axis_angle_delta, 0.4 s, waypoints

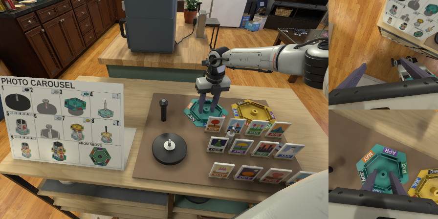R 544 -449 828, 0 0 -100, -31 -95 0, 45. L 403 362 1175, 0 0 -100, 0 -100 0, 128. Base. Head -26 44. Camera 144 -36 1350, 65 -32 -69, -44 -90 0

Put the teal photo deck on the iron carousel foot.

right position: 0.0 0.0 0.0; rotation: -0.47 -0.87 0.14 0.1; gripper: 0.5
base: -0.1 0.0 0.0
